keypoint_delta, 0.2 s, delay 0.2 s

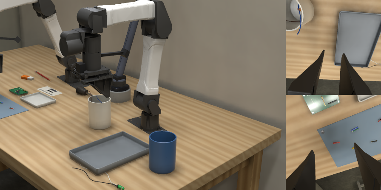R -586 558 1721, -1 100 -9, 57 -7 -82, 75. L -116 507 1326, -1 100 1, 56 2 -83, 33. Camera 681, 0 36 93, 100 -1 0

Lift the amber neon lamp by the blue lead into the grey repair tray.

L475501559494499507508500490
